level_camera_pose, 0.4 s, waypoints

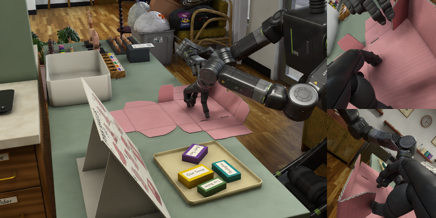R 156 560 1564, 17 81 -56, 23 -59 -78, 37, tips 15 21 124, 24 73 125, 6 73 125, -10 40 67, -21 39 59. L 116 622 1449, -3 100 3, 44 4 -90, 96, tips 16 16 120, 24 -105 124, 6 -107 125, -10 -40 66, -22 -39 60. Base. Camera 636, -1 39 92, 100 3 0
R539640641517581444523441422037t500500500i500500500m500500500r500500500l500500500 L529656612497600503544504410096t500500500i500500500m500500500r500500500l500500500 B500500500

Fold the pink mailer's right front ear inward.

R539640641517581444523441422038t501500500 L530658612500600500544500410092t502499500m501507502l501500500
